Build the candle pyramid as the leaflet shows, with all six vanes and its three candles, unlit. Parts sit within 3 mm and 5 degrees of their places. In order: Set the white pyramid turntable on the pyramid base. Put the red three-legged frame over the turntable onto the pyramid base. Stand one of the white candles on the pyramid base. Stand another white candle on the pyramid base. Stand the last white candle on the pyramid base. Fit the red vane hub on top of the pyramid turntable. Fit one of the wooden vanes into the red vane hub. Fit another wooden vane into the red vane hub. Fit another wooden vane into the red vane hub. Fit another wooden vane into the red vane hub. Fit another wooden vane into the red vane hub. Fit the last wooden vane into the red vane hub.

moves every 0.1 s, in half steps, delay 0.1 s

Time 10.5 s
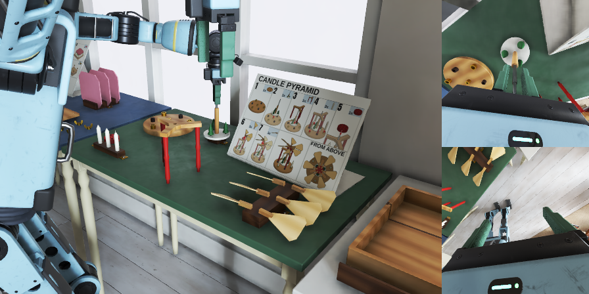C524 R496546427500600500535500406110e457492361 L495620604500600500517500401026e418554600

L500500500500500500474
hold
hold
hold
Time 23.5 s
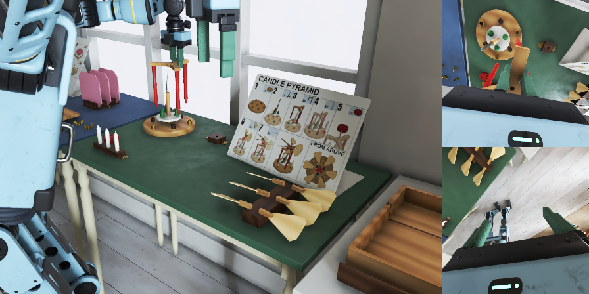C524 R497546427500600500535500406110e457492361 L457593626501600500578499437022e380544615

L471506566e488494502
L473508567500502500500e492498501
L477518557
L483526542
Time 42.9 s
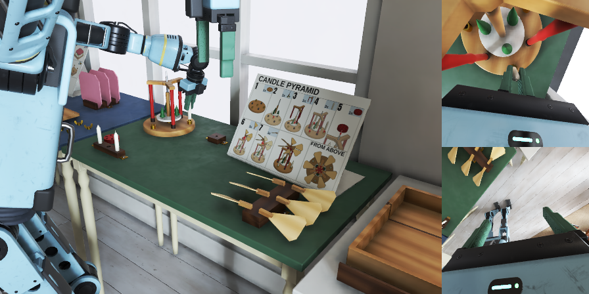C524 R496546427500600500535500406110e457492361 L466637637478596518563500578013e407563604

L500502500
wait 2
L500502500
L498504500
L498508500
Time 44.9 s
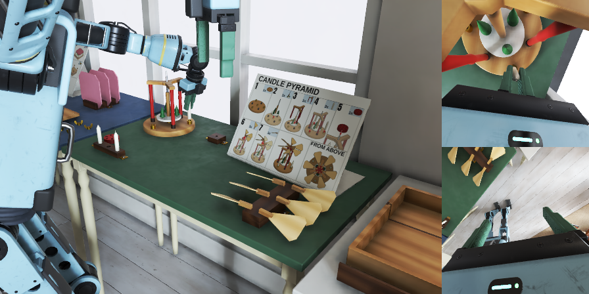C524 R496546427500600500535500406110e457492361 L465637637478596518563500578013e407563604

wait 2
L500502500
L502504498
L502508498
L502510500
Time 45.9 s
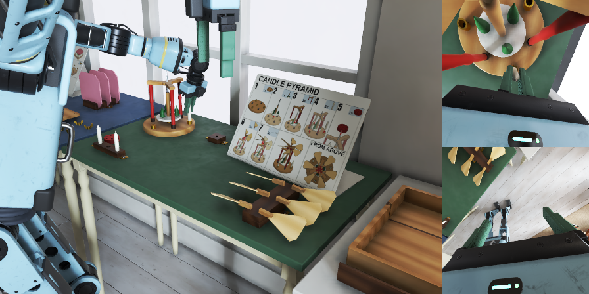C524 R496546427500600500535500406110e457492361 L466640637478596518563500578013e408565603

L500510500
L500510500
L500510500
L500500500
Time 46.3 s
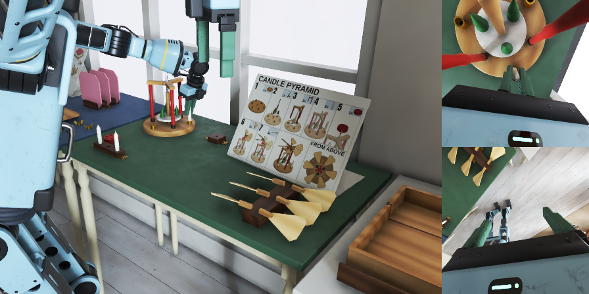C524 R496546427500600500535500406110e457492361 L466642637478596518563500578013e409566602

hold
hold
hold
hold
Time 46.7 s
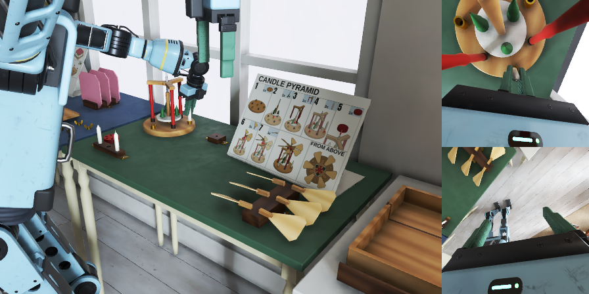C524 R496546427500600500535500406110e457492361 L466642637478596518563500578013e409566603

hold
L500500500500500500515
hold
hold
hold
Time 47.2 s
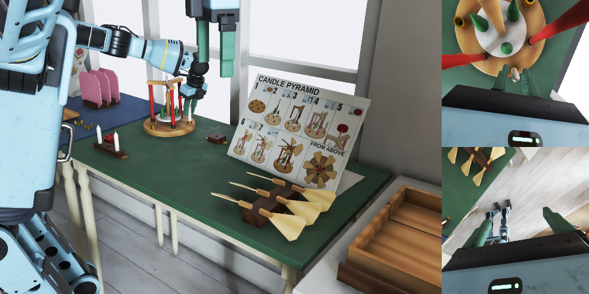C524 R496546427500600500535500406110e457492361 L466642637478596518563500578028e408566603

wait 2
L516494488
L530486477
L535474473
L526462480
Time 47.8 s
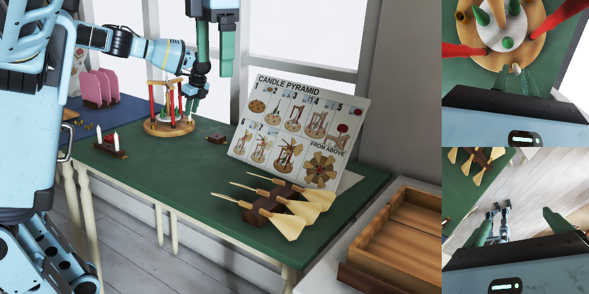C524 R496546427500600500535500406110e457492361 L470640634478596518563500578028e412565601

L516440488
L505420497
L498396500
L492386497500506500504e476446524
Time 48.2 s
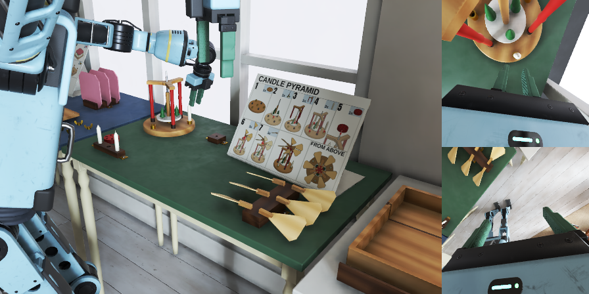C524 R496546427500600500535500406110e457492361 L472625632478596518563500578028e410558604

L477386490502524502500
L457400481501544504500
L440436472501562504500
L430470466504572503500
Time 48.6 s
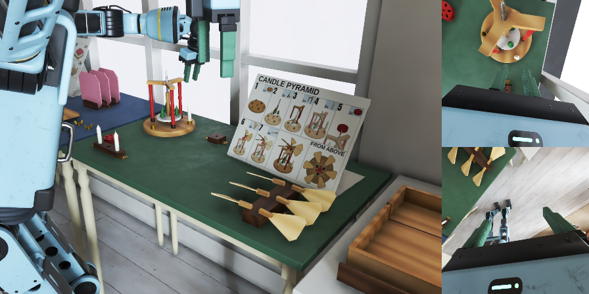C524 R497546427500600500535500406110e457492361 L466602629482595524579499561032e396549612

L425494463506578503500
L422504459506584503500
L422510457506586503500
L422516455504588501500
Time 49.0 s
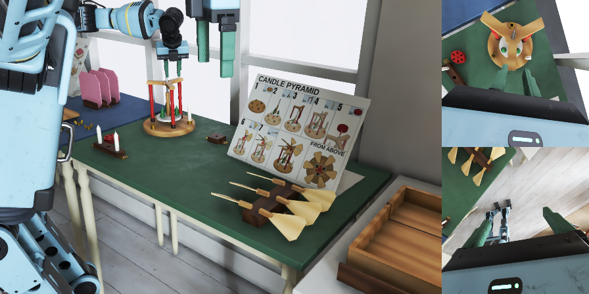C524 R497546427500600500535500406110e457492361 L449601621499594535600499505032e370546616

L422520455504588501500
L424524455504588499500
L426528454504588499500
L427534452504588499500e380466452
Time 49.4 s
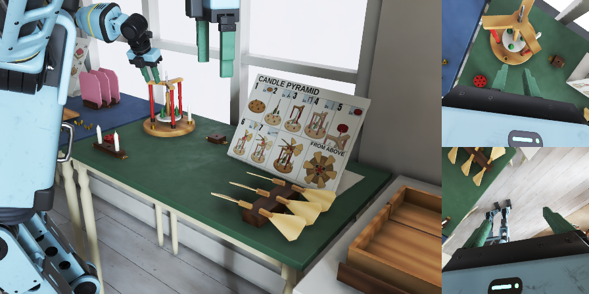C524 R496546427500600500535500406110e457492361 L432605611523592531582499443032e343540611

L429538452503586496500e392466444
L433540453501584494500e408462442
L436540457501578496500e431458450
L441538462501572496500
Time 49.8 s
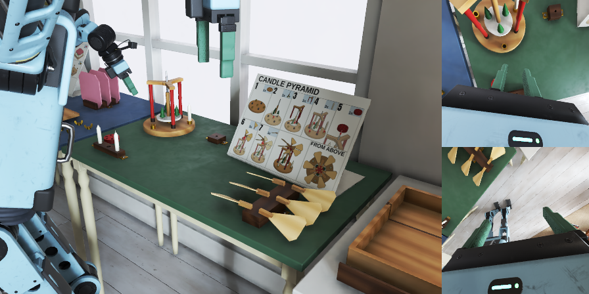C524 R496546427501600500535500406110e457492361 L417613601540591512531499405032e322532600

L445538463501566496500
L453532468500558498500e504448490
L460526473498548498500e524446504
L463526476498544498500e525458508
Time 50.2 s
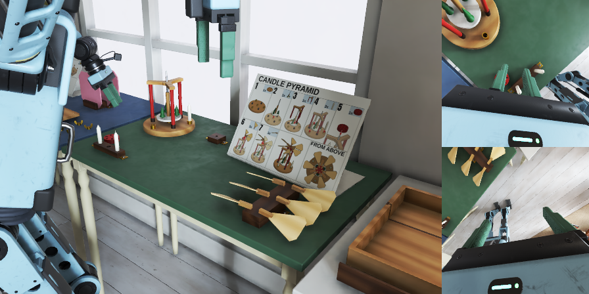C524 R496546427500600500535500406110e457493361 L405621594544589493486499401032e322521597

L463524478500544498500e513480504
L461526475500544498500e500504500
L459530475498544498500
L463532476498542498500
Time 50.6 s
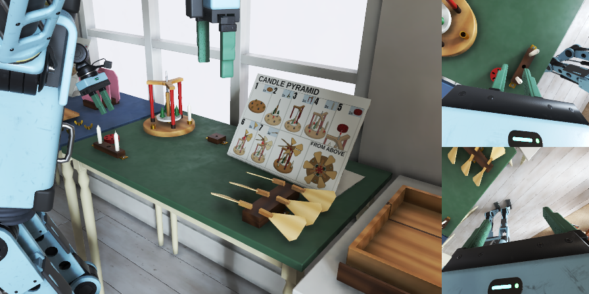C524 R497546427500600500535500406110e457493361 L397626589541589478455499411032e322520598

L471540481498534498500
L480548487498524498500
L489554492500514500500
L496552497
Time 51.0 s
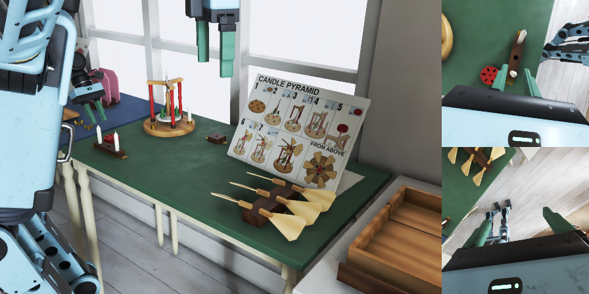C524 R496546427500600500535500406110e457493361 L391636586537587468437499423032e324527601

L498542500
L500532500
L500520500
L500512502
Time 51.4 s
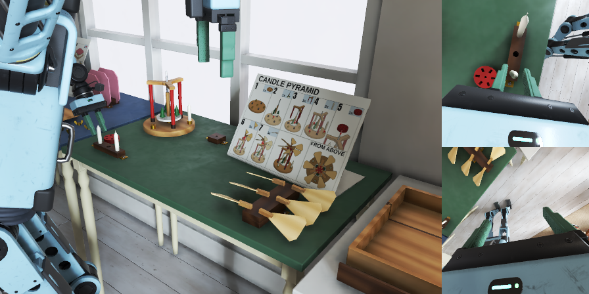C524 R496546427500600500535500406110e457493361 L391644585536588468436499423032e328532604

hold
hold
hold
L502504498500498498500
L502508498500496498468
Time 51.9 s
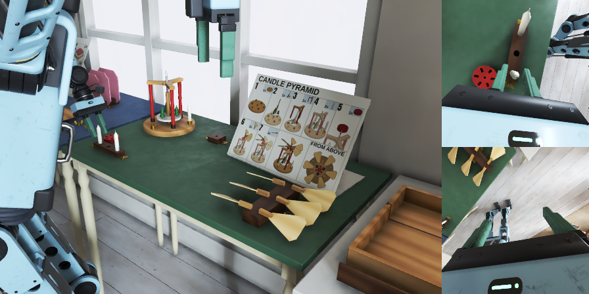C524 R496546427500600500535500406110e457493361 L391645586536588469436499423032e329532604

L502506500
hold
hold
hold
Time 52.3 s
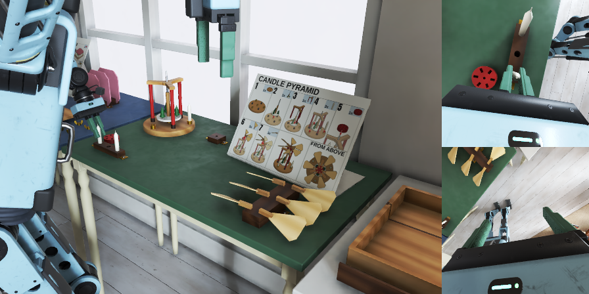C524 R496546427500600500535500406110e457493361 L391646586537587469437500422013e329533605

hold
L500480500
L500458500
L500440502
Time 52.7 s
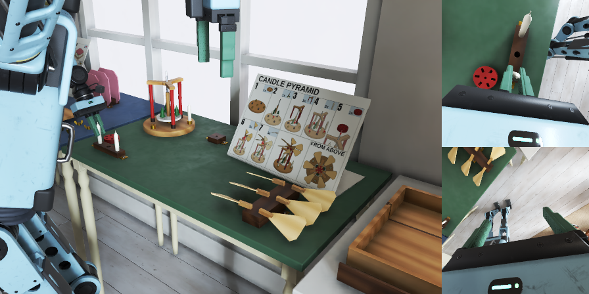C524 R497546427500600500535500406110e457493361 L391642586537588469437500422013e327530603

L502436512502498500500
L512448551500494500500
L520468588498490500500
L526482614498488498500
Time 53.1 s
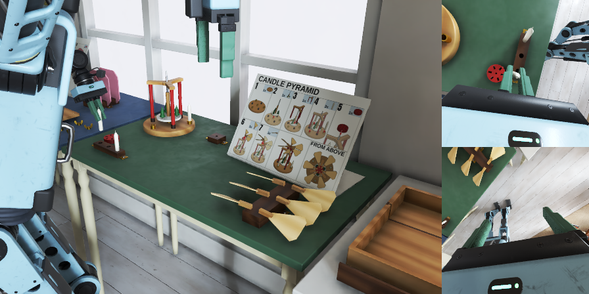C524 R496546427500600500535500406110e457493361 L394631596538588471441499420013e322526599

L529486622500488498500
L533488623502486500500
L539488620502486500500
L548490617500486500500
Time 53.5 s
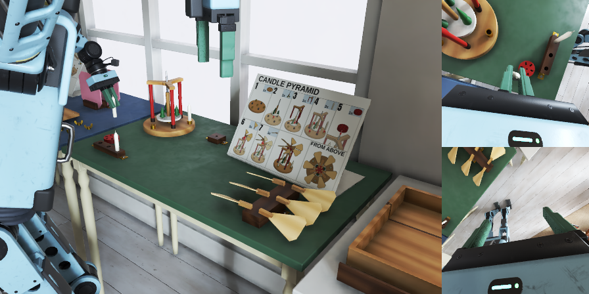C524 R496546427500600500535500406110e457493361 L402628622542587475449500414013e327532603

L556490615500486500500
L565490610502484500500
L572488605502484500500
L577490600502486500500
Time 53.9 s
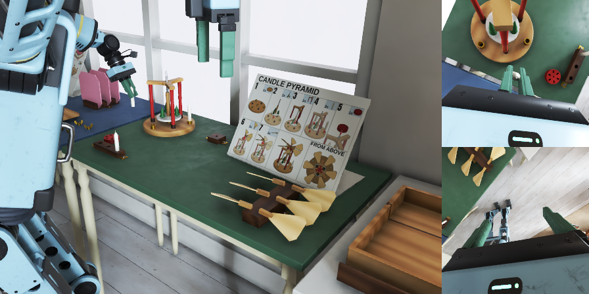C524 R496546427500600500535500406110e457493361 L416625646544587479458499409013e342541611

L580492594502486500500
L576498583502488500500
L567504574500490500500
L549524550500492500500e592532505
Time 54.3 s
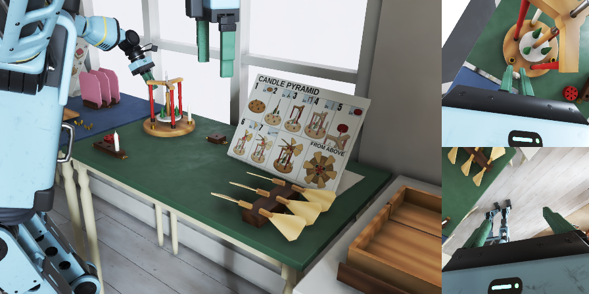C524 R496546427500600500535500406110e457492361 L433625664546587483466499406013e364551615

L527550519e561528498
L511552498504498501500
L505540483
L505522483
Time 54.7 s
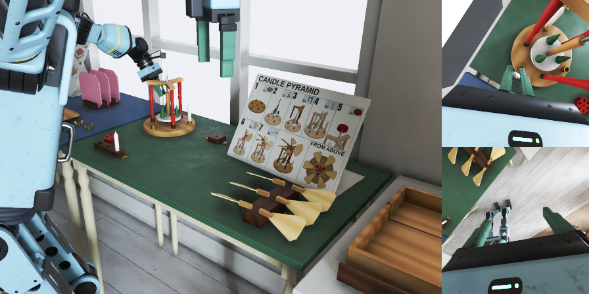C524 R496546427500600500535500406110e457492361 L437634665546587485468500405013e372556615

L504510488
L503504494
hold
hold
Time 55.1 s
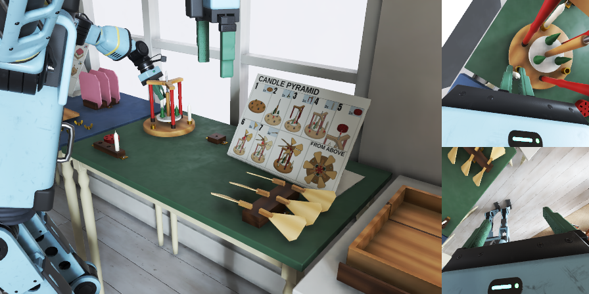C524 R497546427500600500535500406110e457492361 L438635663546587485468500405013e371556615

L500500498
L508500485498500500500
L514502474
L512504478
L506508487
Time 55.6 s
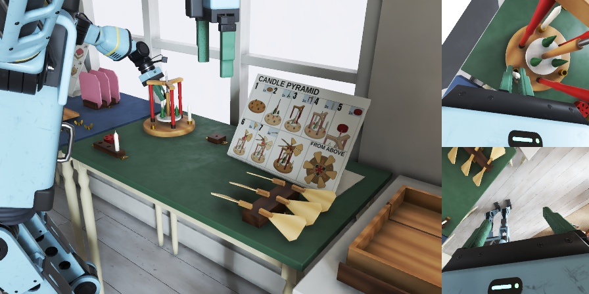C524 R496546427500600500535500406110e457492361 L440636660546587484468500405013e369555615

L503510494
L502508498
hold
hold
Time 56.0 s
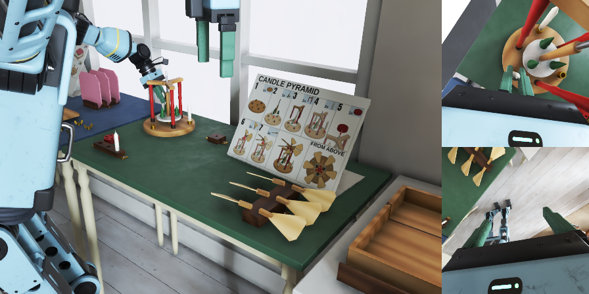C524 R496546427500600500535500406110e457492361 L440637659546587484468499405013e369556615

hold
L500502500
L500504500
L500508498
L500510498
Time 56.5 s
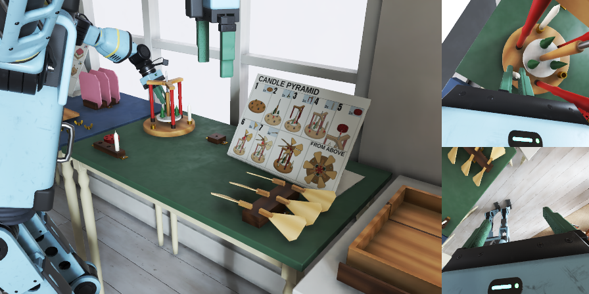C524 R496546427500600500535500406110e457492361 L440638658546587484468499405013e370556615

L500510500
L500510500
L500512500
L500512500
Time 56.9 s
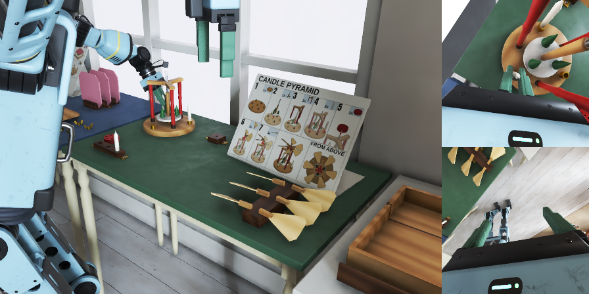C524 R496546427500600500535500406110e457492361 L440641658546587484468499405013e371558614

L500510500
L500510500
L500508500
L500500500
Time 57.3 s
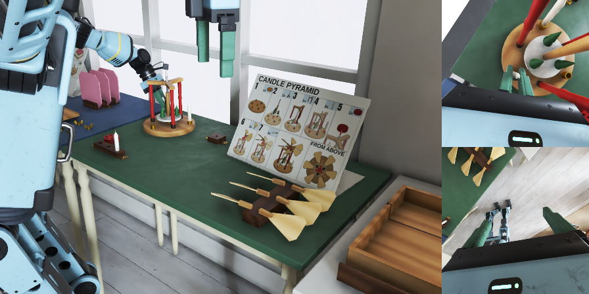C524 R496546427500600500535500406110e457492361 L440642658546587484468499405013e371559614

hold
hold
hold
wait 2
L500500500500500500515
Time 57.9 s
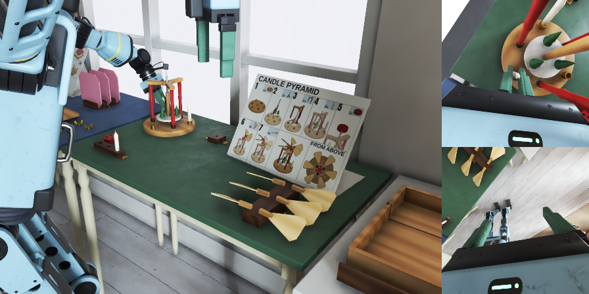C524 R496546427500600500535500406110e457492361 L440642658546587484468499405013e371559614

hold
hold
hold
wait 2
L483494505
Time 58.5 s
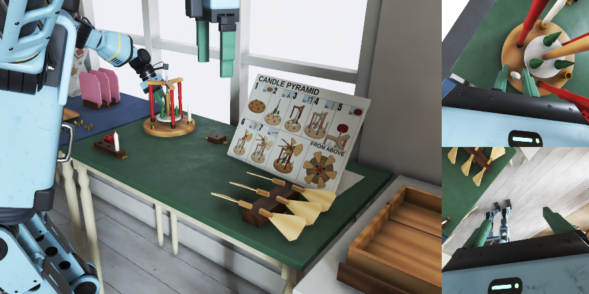C524 R496546427500600500535500406110e457492361 L440642658546587484468499405028e371559614

L464486510500500500504
L455482505500502500500
L453482490500506500500
L451478468500514502500
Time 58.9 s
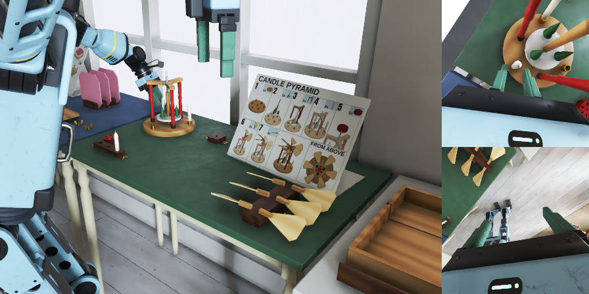C524 R496546427500600500535500406110e457492361 L433639659546587484467500406032e364555615

L446474447500522502500
L435468429500528500500
L426466417500532500500
L424462409498534500500
